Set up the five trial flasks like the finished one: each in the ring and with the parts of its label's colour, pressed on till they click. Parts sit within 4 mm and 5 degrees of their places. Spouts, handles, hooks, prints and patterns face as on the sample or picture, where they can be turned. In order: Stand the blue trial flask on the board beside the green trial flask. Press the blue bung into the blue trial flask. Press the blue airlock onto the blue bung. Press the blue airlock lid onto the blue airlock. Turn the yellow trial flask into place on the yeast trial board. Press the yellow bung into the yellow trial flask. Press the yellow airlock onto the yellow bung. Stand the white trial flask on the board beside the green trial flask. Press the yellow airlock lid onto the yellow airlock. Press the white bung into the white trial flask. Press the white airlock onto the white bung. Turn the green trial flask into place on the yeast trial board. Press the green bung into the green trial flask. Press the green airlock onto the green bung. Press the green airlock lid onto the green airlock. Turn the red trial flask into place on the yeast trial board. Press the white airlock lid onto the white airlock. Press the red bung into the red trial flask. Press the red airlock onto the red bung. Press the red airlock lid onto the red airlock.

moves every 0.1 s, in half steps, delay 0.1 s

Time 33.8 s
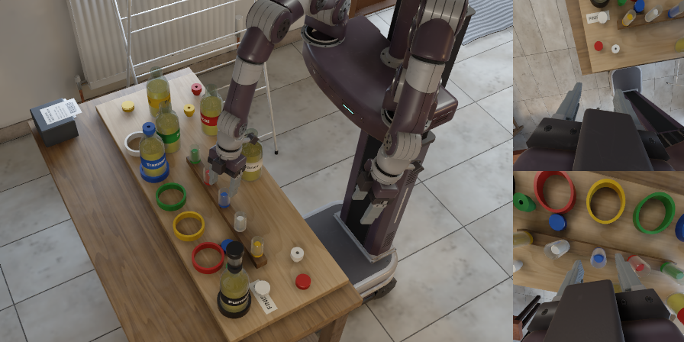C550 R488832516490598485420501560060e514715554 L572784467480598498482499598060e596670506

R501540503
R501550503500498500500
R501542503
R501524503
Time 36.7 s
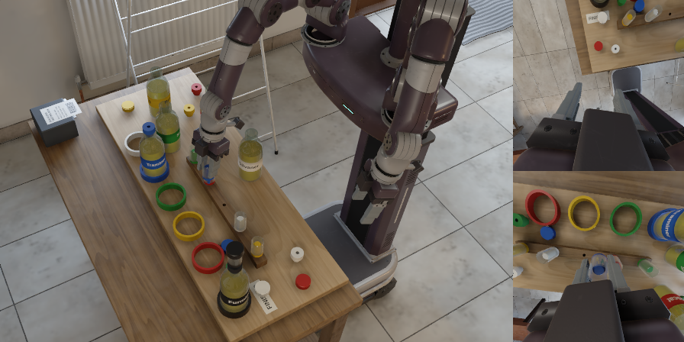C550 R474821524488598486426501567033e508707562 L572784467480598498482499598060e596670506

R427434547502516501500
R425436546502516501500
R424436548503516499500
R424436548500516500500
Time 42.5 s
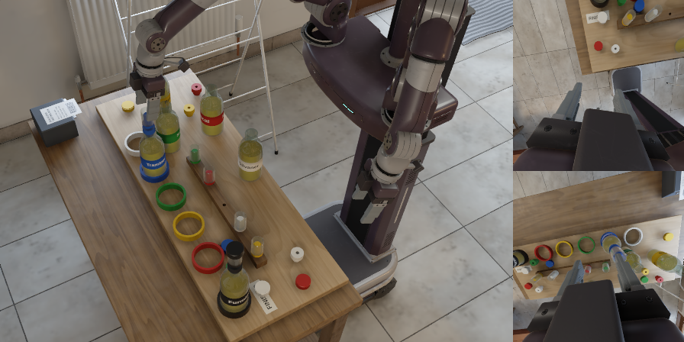C550 R437782536485598491448500585060e499698578 L572784467480598498482499598060e596670506

R532568419498492499500
R538572425498492499500
R543574428499492502500
R547574430499492502500
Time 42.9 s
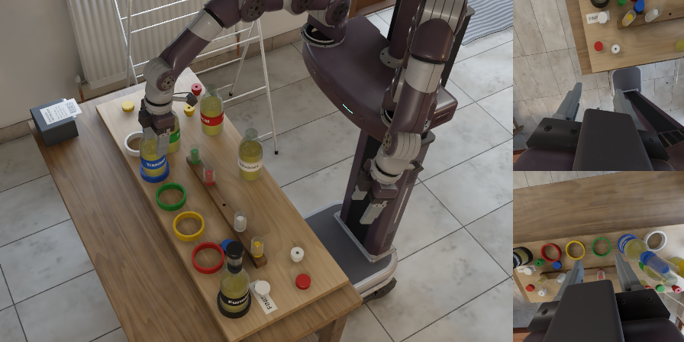C550 R443794520486599490443500582060e499709567 L572784467480598498482499598060e596670506

R553574432497492501500
R557576436497492501500
R560576440497492501500
R565574446498492499500
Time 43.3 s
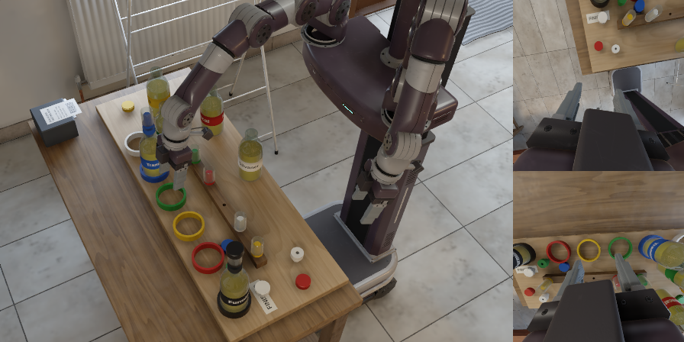C550 R456812503487598489438500579060e503721557 L572784467480598498482499598060e596670506

R569572451498492499500
R572572455497492501500
R576574459497492501500
R578572463499492502500
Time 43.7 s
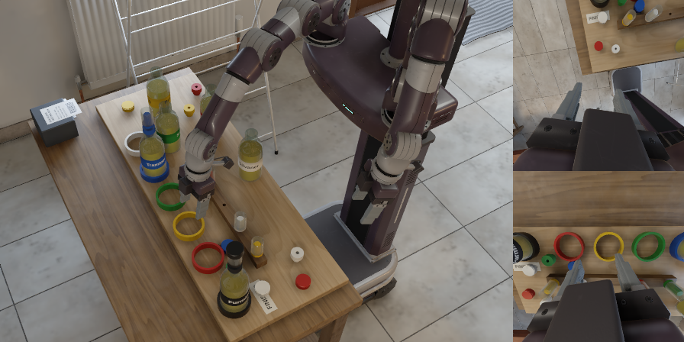C550 R471828492487598488434501575060e510733549 L572784467480598498482499598060e596670506

R579570466500492500500
R574568470498492499500e536552475
R567564475498494499500
R548548482498496499500
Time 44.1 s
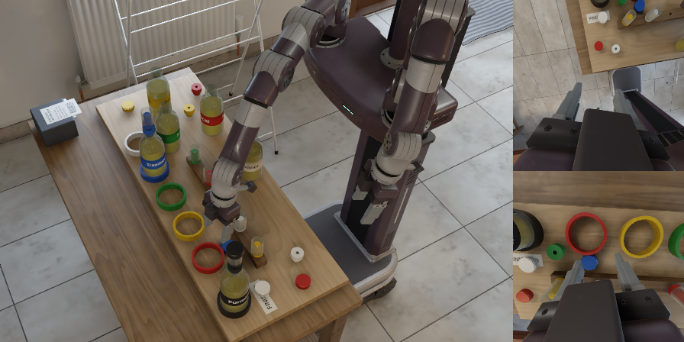C550 R487844485488599488430500571060e518744543 L572784467480598498482499598060e596670506

R527528490
R513514498497498501500
R504506500
hold
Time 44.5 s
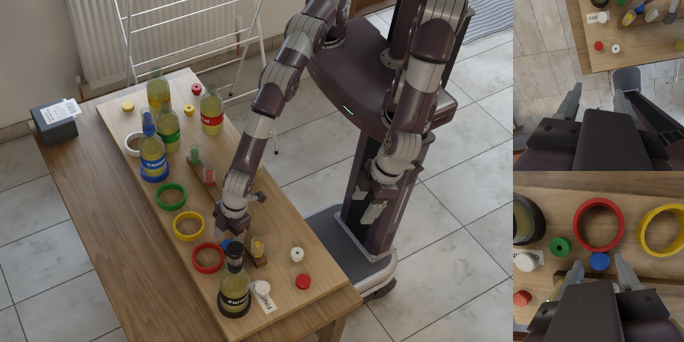C550 R493850482488598487428501570060e522751541 L572784467480598498482499598060e596670507

hold
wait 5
R500498504
hold
hold
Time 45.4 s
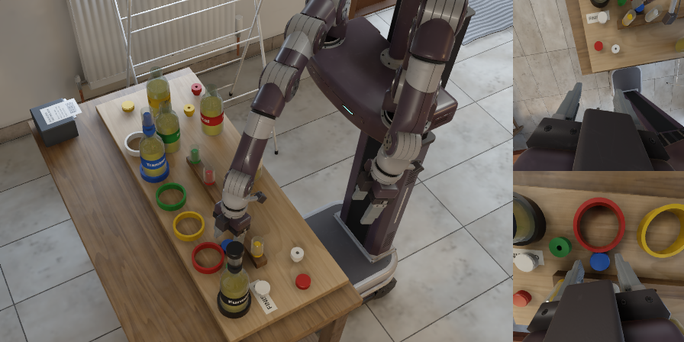C550 R493850482488598486428501570060e522751541 L572784467480598498482499598060e596670507

hold
R502512504
R501526505
R501530505
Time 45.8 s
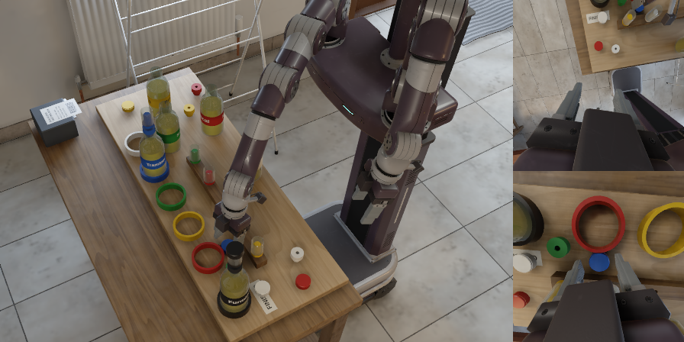C550 R493852483488598487428501570060e522753541 L572784467480598498482499598060e596670507

R501526503
R501518503
R501508503
hold
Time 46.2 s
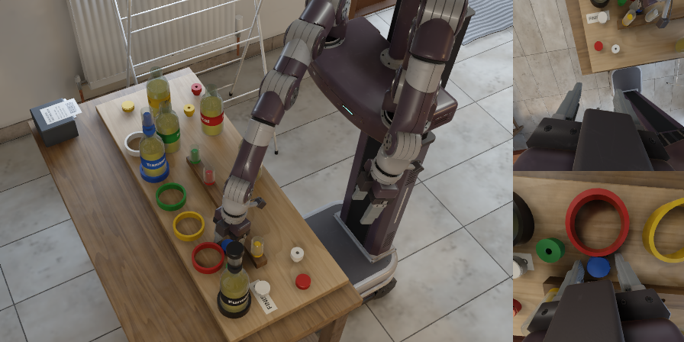C550 R493857483488598487428501570060e523760542 L572784467480598498482499598060e596670507

hold
R501498503500500500460
R501498503500500500460
R502498501500500500460
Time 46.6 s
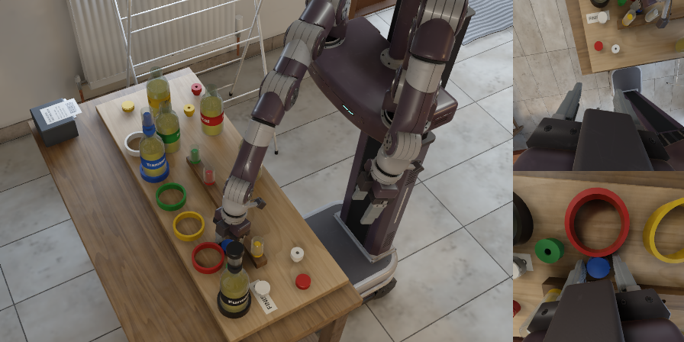C550 R493857483488598487428501570041e523760542 L572784467480598498482499598060e596670507

R501498503500500500490
R501498503500500500490
R501498503500500500490
hold
hold
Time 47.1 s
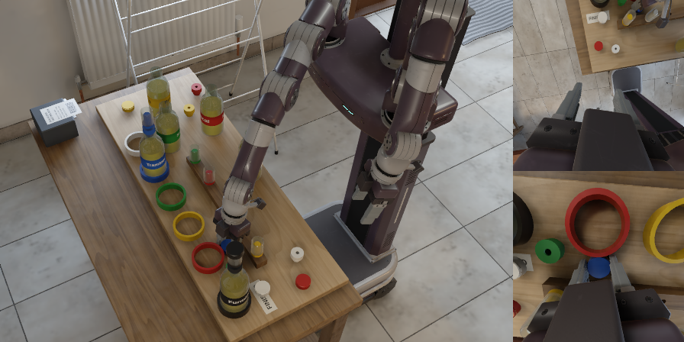C550 R493857483488598487428501570041e523761542 L572784467480598498482499598060e596670507

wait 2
R499484506
R494468510
R481448524
R468432541
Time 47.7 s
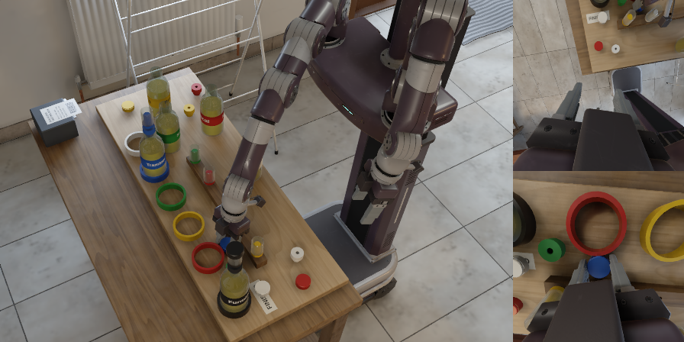C550 R492854483488598487428501570041e522756542 L572784467480598498482499598060e596670507

R456424553500502500500
R450422559501506498500
R448422562501506498500
R447424564503506499500
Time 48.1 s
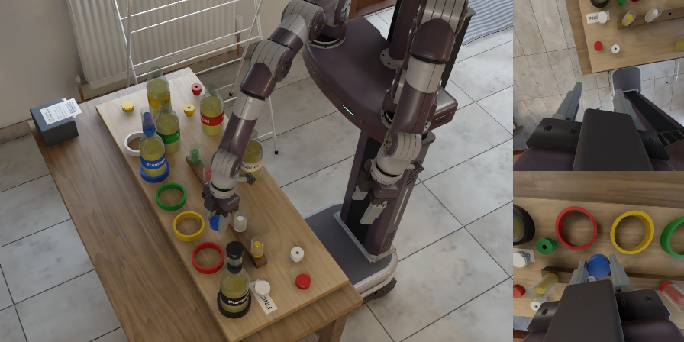C550 R483839493488598486430501571041e515735545 L572784467480598498482499598060e596670507

R446424563502508501500
R445426565502508501500
R446426566500506500500
R445426565501506498500
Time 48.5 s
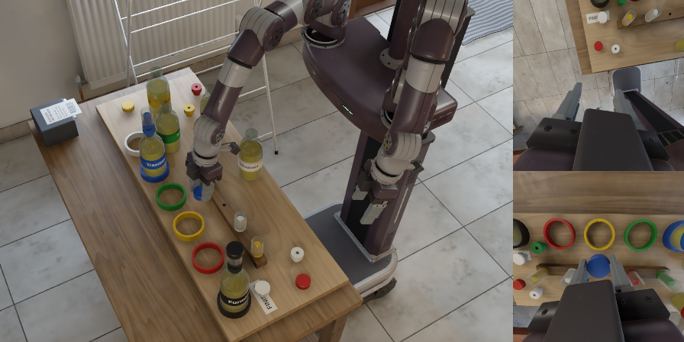C550 R471823506487598487433501574041e509719554 L572784467480598498482499598060e596670507

R444428566503508499500
R444428566502510501500
R444428566502510501500
R441428567500508500500
